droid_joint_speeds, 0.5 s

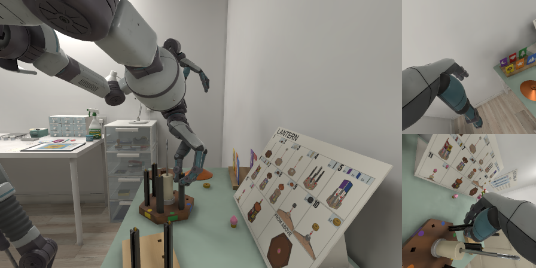R joints 105 22 -115 98 63 -104 112, 650 -112 124, -29 -34 -89, 76 -65 0, 9, tips 21 43 153, 33 72 154, 9 72 155. L joints 55 57 -8 103 56 -91 15, 701 502 398, 0 0 -100, -100 0 0, 119, tips 21 14 152, 30 -130 154, 6 -130 154. Torso joints 521. Base. Camera 657 -726 371, 7 98 -18, 100 -7 2

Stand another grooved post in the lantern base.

[0.02, 0.01, 0.01, 0.02, 0.02, -0.01, 0.00, 0.87, 0.001, -0.003, 0.000, 0.000, 0.006, 0.000, 0.000, 0.008, 0.000, 0.00, 0.00, 0.00, 0.00, 0.00, 0.00, 0.00, 0.00, 0.000, 0.000, 0.000, 0.000, 0.000, 0.000, 0.000, 0.000, 0.000, 0.000, 0.000, 0.000, 0.000]
